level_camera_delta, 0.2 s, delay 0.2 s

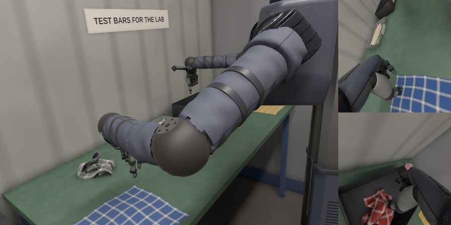R 105 366 1541, 1 100 6, 8 -6 100, 25, tips 15 19 124, 15 74 125, 6 44 74, -10 40 66, -22 39 59. L -145 418 705, -1 100 -1, -15 -1 -99, 22, tips 15 -21 124, 15 -72 126, 7 -44 74, -10 -40 66, -21 -39 59. Base. Camera 530, -3 31 95, 100 9 0

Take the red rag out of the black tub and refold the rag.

R492545497495485500501t500500500i500500501m500500500r500500500l500500501 L500500500500500500499t500500500i500500500m500500500r500500499l500500500 B500500500
